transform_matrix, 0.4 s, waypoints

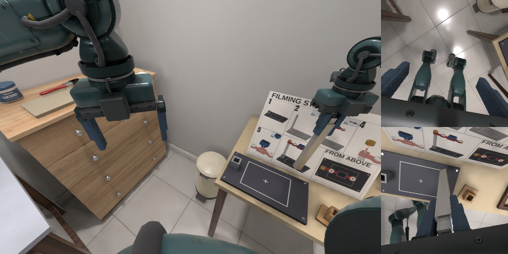R 346 -474 1047, -7 -2 -100, -33 -94 4, 19. L 349 45 1126, 0 0 -100, 0 -100 0, 110. Base. Camera 112 -19 1337, 75 -17 -64, -22 -97 0
right matrix: 0.940 -0.333 -0.066 0.346 -0.335 -0.942 -0.020 -0.474 -0.055 0.041 -0.998 1.047; gripper: 0.019
left matrix: 1.000 -0.001 0.001 0.349 -0.001 -1.000 0.001 0.045 0.001 -0.001 -1.000 1.126; gripper: 0.110
base: 0.000 0.000 0.000

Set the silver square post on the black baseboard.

right matrix: 0.746 -0.664 -0.046 0.409 -0.663 -0.748 0.028 -0.333 -0.053 0.010 -0.999 1.057; gripper: 0.000
left matrix: 1.000 -0.001 0.000 0.349 -0.001 -1.000 0.000 0.045 0.000 0.000 -1.000 1.126
